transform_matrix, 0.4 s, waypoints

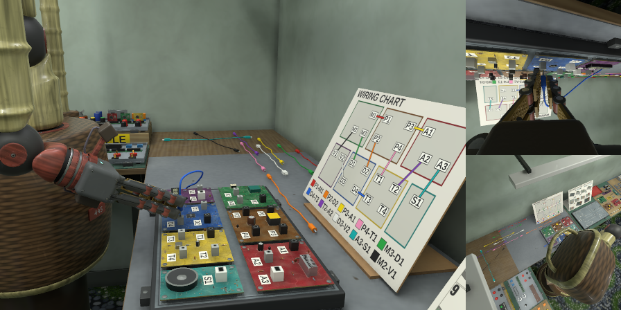R 423 -85 883, 62 61 -49, -70 71 0, 10. Base. Camera 711 -701 1160, -25 93 -26, 96 26 1
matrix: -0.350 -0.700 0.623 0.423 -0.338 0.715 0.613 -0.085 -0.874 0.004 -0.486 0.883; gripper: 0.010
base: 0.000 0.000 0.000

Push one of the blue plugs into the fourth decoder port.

matrix: -0.351 -0.699 0.623 0.423 -0.338 0.715 0.612 -0.085 -0.873 0.004 -0.487 0.874; gripper: 0.001
